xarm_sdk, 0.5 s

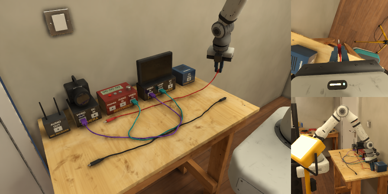R 514 -293 84, 9 -25 -96, -94 -35 0, 10. Base. Camera 36 528 500, 68 -50 -53, -62 -78 -6
arm.set_servo_cartesian([514.5, -292.7, 83.9, 180.0, -15.5, -69.7])
arm.set_gripper_position(79)
base.move(0.0, 0.0, 0.0)

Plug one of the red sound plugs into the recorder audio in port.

arm.set_servo_cartesian([472.2, -223.7, 124.2, 179.9, -15.3, -37.7])
arm.set_gripper_position(0)
base.move(0.2, 0.0, 0.0)
